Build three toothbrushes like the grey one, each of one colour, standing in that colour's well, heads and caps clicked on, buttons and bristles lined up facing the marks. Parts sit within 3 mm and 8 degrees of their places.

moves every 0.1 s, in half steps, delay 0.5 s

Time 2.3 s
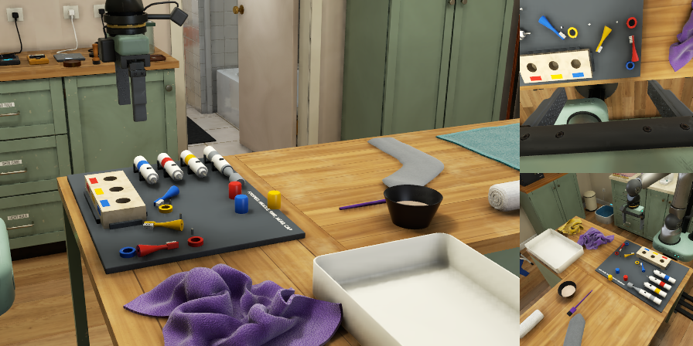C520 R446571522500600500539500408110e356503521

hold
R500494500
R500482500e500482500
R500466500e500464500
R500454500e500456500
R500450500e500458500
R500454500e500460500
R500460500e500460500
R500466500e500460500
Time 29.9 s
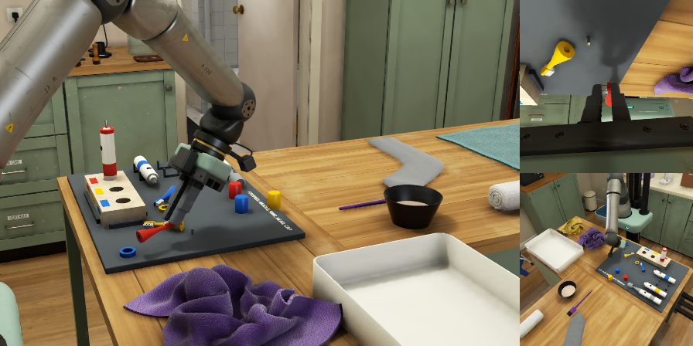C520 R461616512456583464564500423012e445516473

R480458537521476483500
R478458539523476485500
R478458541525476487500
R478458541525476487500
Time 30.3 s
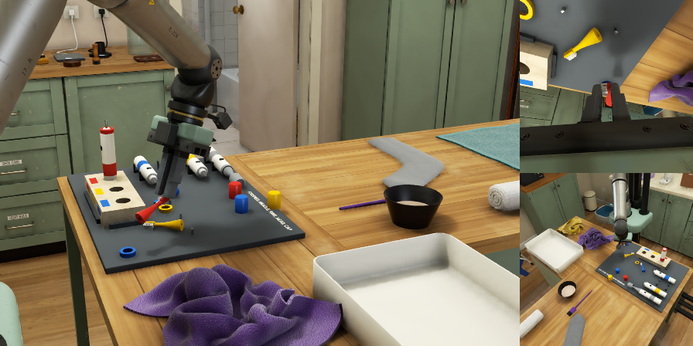C520 R458606518476593471577500436012e435506468

R476460543525476487500
R475462545525476489500
R475460545527476492500
R473460545526478494500
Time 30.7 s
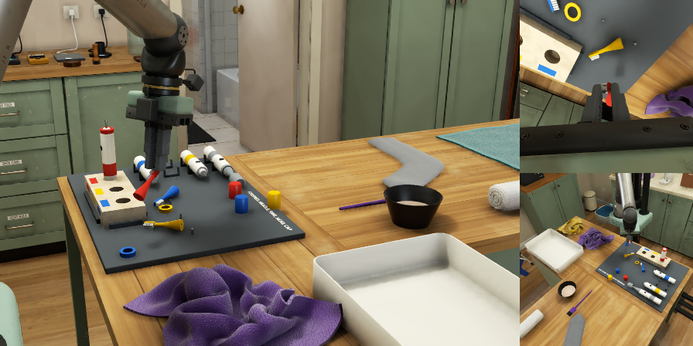C520 R453596527491598485588500452012e427500461

R471462544526478494500
R469464546526476494500
R469464546528476496500
R469464546528476498500
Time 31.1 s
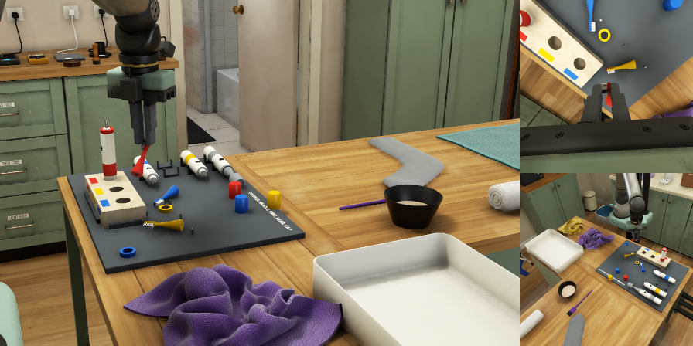C520 R448587536501600503595500469012e421495455

R469466546528476500500
R467468546528476500500
R467470546528476500500
R467472544528476502500
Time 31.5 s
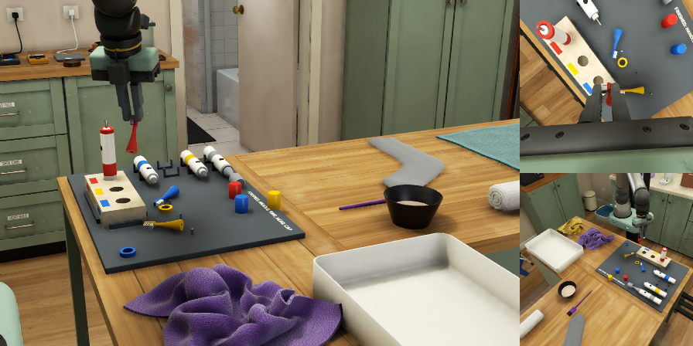C520 R441579546503597524599500487012e418492450

R465476544528476504500
R466484542526476505500
R468492540526476507500
R472502534526476507500
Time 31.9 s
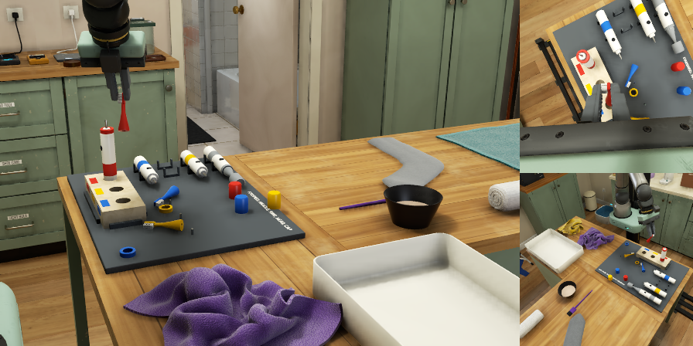C520 R434571556498590545600500505012e417491446

R478512527526478507500e540514508
R487516515520484507500
R494514506512490505500
R498506500506494502500
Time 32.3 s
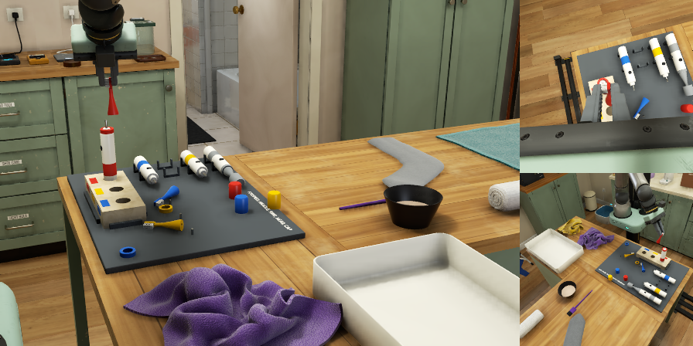C520 R426567566485579560597500524012e419491446

R500502500
hold
hold
R502504500500500502500
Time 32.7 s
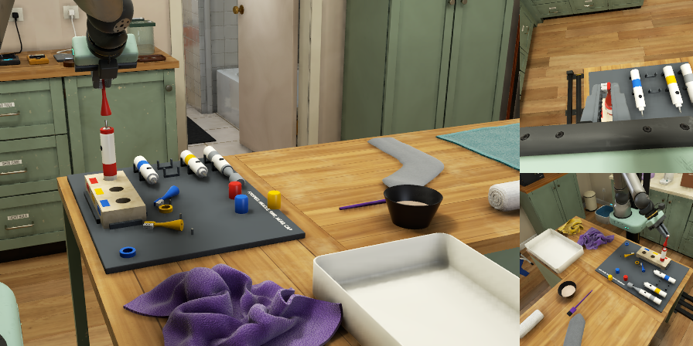C520 R422569571472567569593500537012e427494448

R502508500498498504500
R500516500
R500522500
R500524500
R500524500
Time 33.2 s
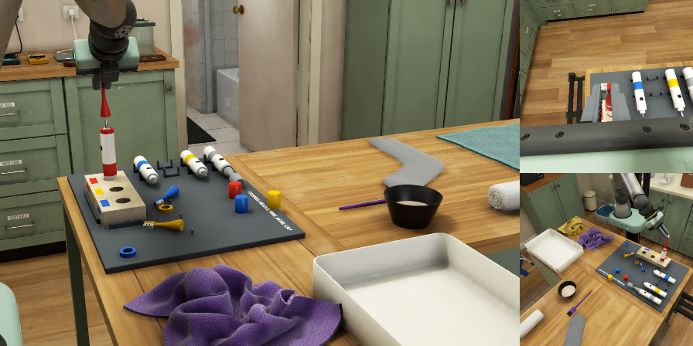C520 R422570571471566569592500539012e430495448

R498522502
R498520502
R498516502
hold
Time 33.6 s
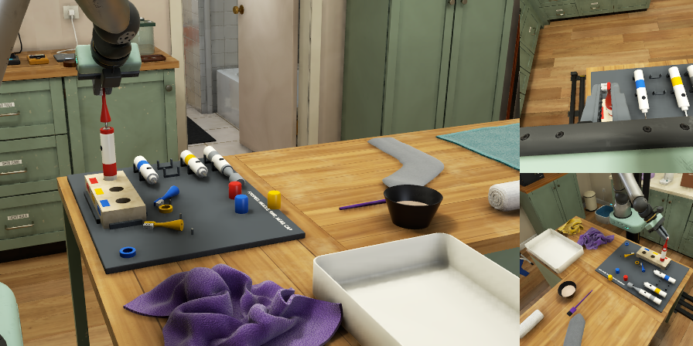C520 R422573571469566569592502539012e432496449

R500508500
R502502498498500500500
R502496498
R500492500
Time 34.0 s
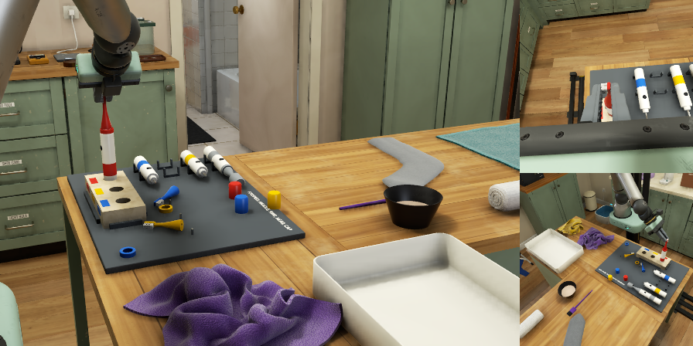C520 R422576571469565569592502539012e434497450

R498492500
hold
hold
R502502500
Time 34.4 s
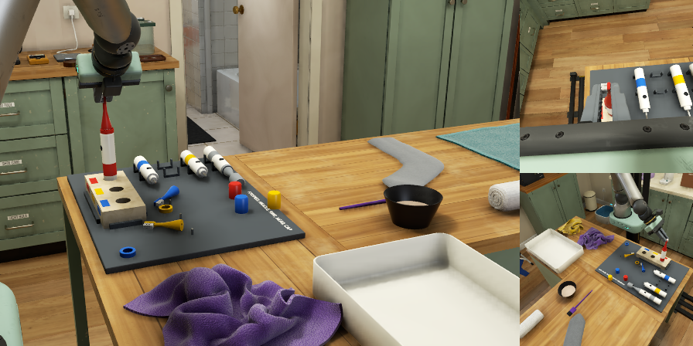C520 R422576571469565569592502539012e434497450

R500504500
hold
R500502500500500500514
hold
hold
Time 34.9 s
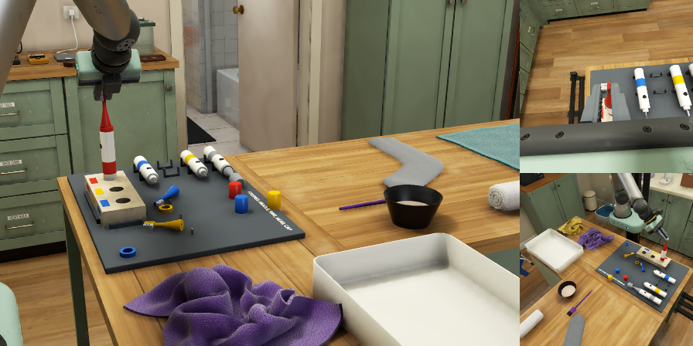C520 R422575571469566569592502539012e433497450

hold
R500498498
R505490490
R513486483496502498500
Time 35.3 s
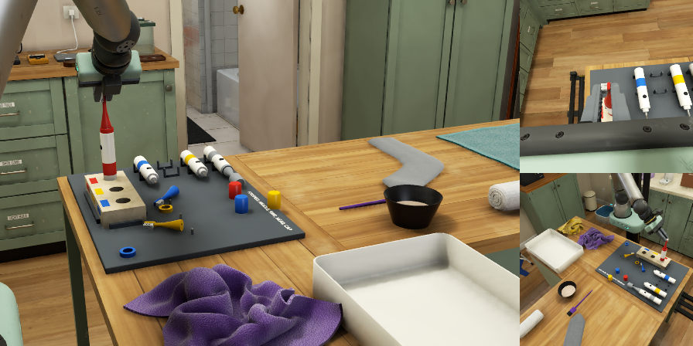C520 R422576571469566569592502539023e433497450

R537492478486506495500
R561502479477508491500
R583518487473510488500
R595530493471512488500
R596540498471512490500
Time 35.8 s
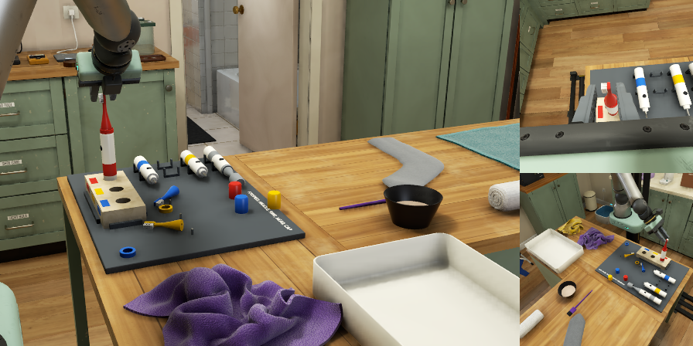C520 R423575570469566569592502539026e433496449

R594544501473510490514
R592548503473510490500
R590552503470512492500
R588554505470512492500
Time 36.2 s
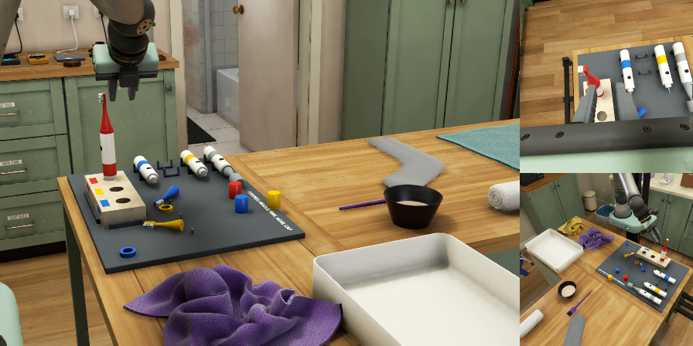C520 R435575566477577560594502534026e429495450

R586558505472510492500
R580562505472510492500
R576568504470512494500
R564574504470512494500
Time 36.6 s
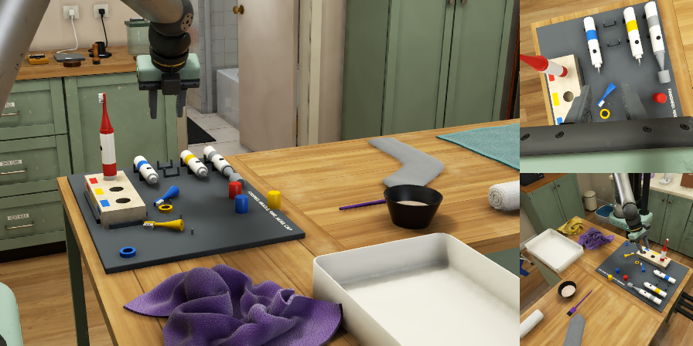C520 R456585566487590543597501526040e434502461

R550572501472510494500
R528556500480508497500
R512538499488506497500
R502516498
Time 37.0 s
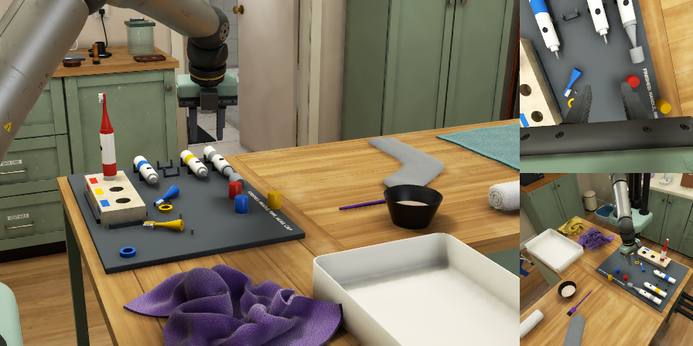C520 R475598567495597522599501517040e441515476

R500504500498500500500
hold
hold
R500500500
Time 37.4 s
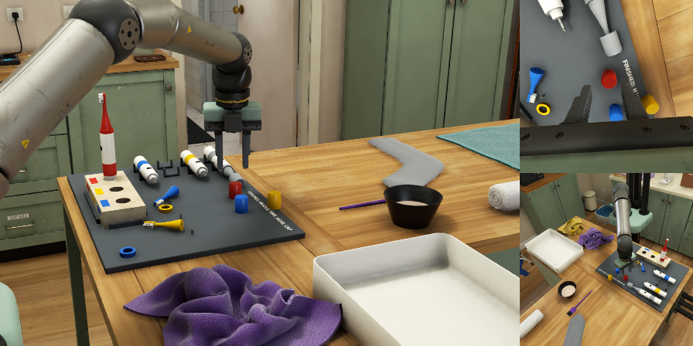C520 R486613568499600503600500509040e445533488

hold
R500504500
R500514500
R500526500
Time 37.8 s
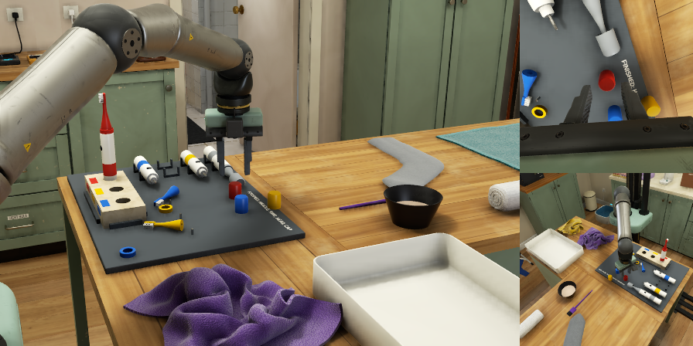C520 R487615567500600500600500508040e445536490

R498536500
R498536500
R500530500
R500518500
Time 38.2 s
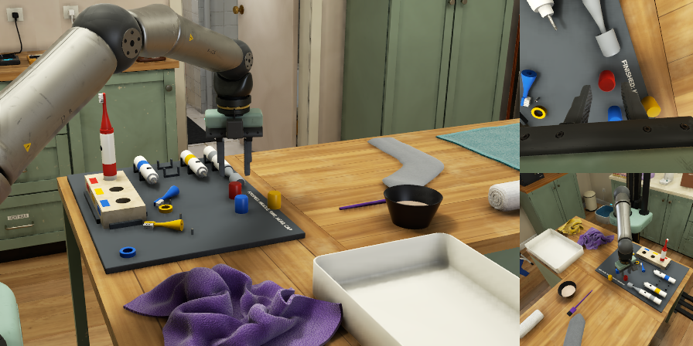C520 R487616567500600500600500508040e445536490

hold
hold
R500500500500500500461
hold
